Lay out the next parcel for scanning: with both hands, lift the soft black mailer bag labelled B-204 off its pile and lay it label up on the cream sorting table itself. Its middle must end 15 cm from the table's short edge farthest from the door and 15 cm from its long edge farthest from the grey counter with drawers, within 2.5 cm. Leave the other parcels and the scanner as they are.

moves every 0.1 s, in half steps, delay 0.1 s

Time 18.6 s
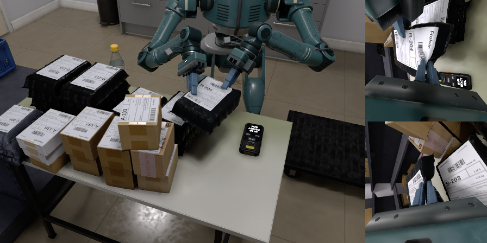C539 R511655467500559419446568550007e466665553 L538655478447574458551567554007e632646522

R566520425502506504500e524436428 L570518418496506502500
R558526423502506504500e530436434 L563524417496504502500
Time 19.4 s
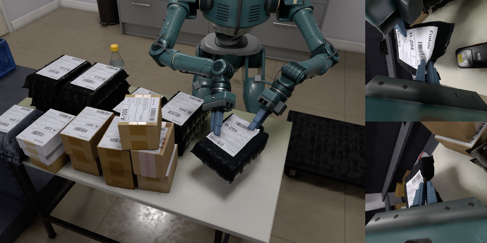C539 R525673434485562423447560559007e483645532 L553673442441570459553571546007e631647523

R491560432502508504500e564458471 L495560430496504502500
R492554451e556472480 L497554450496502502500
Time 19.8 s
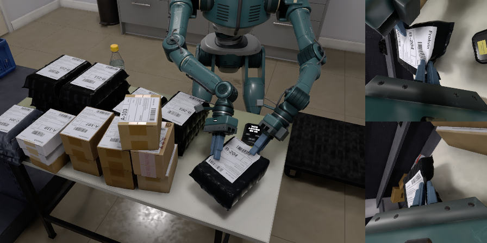C539 R524686423480563425448558562007e495638528 L552686430440568459553573543007e619646521

R498548492e530500497 L497546493
R498550496e526506499 L499548497
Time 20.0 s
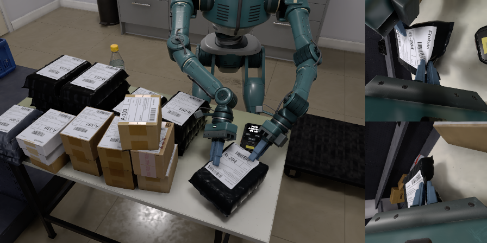C539 R524690422480563425448558562007e498638527 L552689429439568459553573543007e615646521

R497548498e528510500 L500548500
R498544499e530508501 L499542502
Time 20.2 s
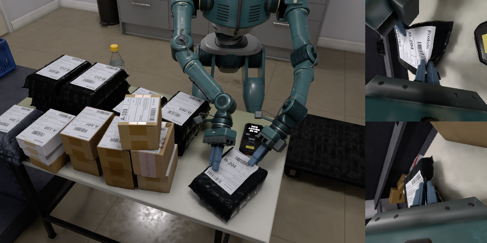C539 R524695422480563425448558562007e501639528 L552695429439568459553573543007e613647521

R500536500e528506500 L500536500
R500520500 L499520502
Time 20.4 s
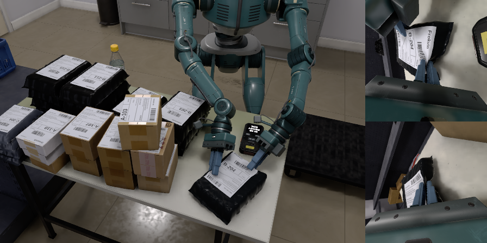C539 R523699422480562425448559562007e504640528 L552698429439568459553573542007e610646521

hold
hold
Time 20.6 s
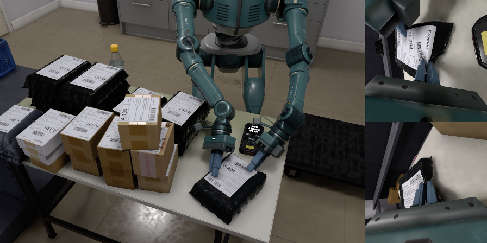C539 R524699422480562424448559562007e505640528 L552699429439568459553574542007e610647521

L502506501
hold
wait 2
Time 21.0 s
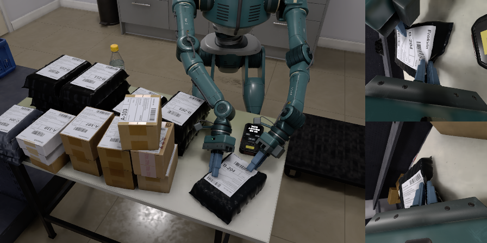C539 R524699422480562425448559562007e505640528 L552699429439568459553574542007e610647521

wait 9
L501506503501500498504
hold
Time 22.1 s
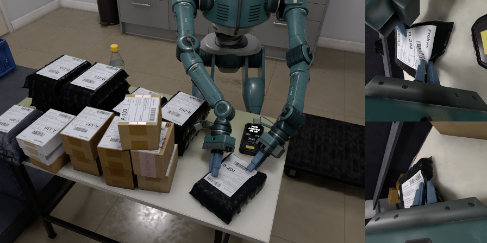C539 R524699422480562425448559562007e505640528 L552699429439568459553574542007e610647521

hold
hold
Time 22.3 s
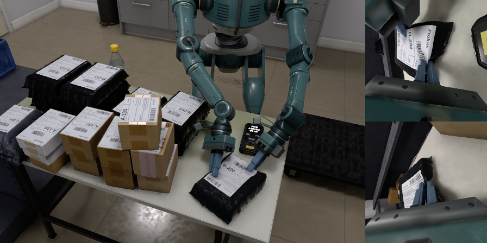C539 R524699422480562425448559562007e505640528 L552699429439568459553573542007e610647521

hold
hold
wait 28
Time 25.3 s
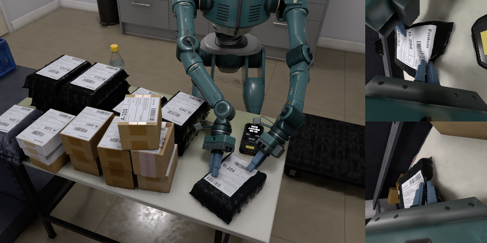C539 R524699422480562425448559562007e505640528 L552699429439568459553573542007e610647521

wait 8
R496492502500500500540 L503498502502500501540
R494484506500500500540 L506490506502500501540
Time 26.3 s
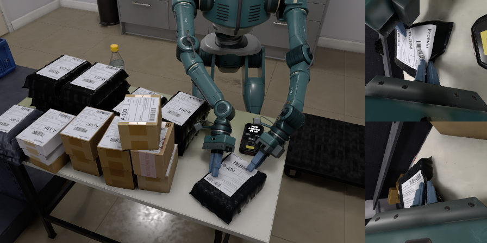C539 R524699422480562425448559562007e503640528 L552699429439568459553573542007e611647521

R492480505500500500540e471480494 L508486507501500498540
R495482509502500501540e476478493 L509482508500500500540
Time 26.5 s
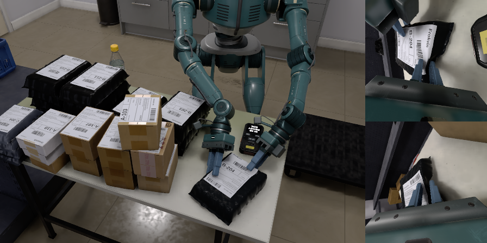C539 R523697423480562424448559562033e500638527 L553697430439568459553573543030e614648522

R491480511502500501540 L514482511500500500540
R488480516500500500540 L520484517500502500540
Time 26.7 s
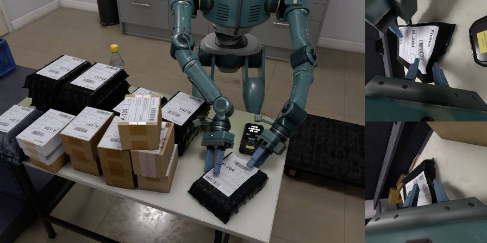C539 R522695424480563425448558562046e497636527 L554695430439568459553573543044e618649522

R487468518500500500540 L524476519500502500537
R490456520500500500540 L525462520
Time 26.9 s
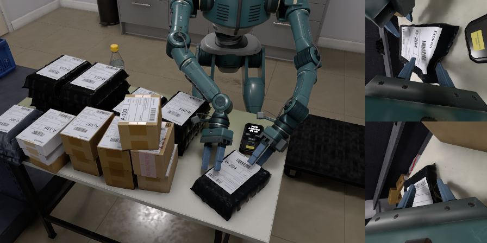C539 R521693426480563425448558562064e492634527 L556694432439568459553573542062e623651523

R496434519 L522440518
R500422519 L517422515
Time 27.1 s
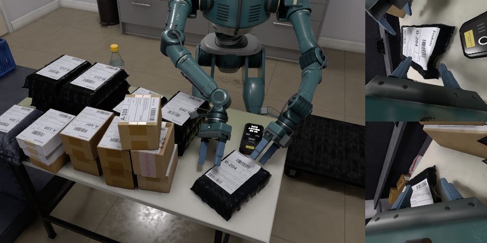C539 R520685428480562425448558562087e487630527 L560687435439568459553573542084e629651524

R501420517 L513412510
R502428515 L512420507
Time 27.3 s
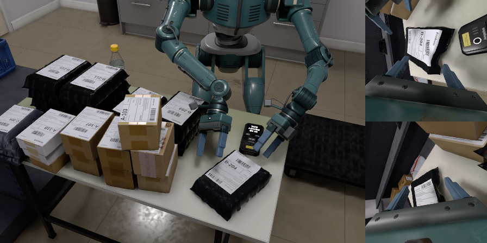C539 R520676430480562424448558562100e483625527 L561678436439568459553573542085e632648523

R503446511 L509438505
R503462507 L505458503
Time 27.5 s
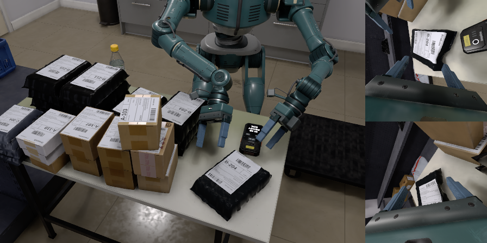C539 R521670431480562424448558562100e481622527 L562671437439568459553573542085e635645523

R502482504 L503480502
R500494500500502500500
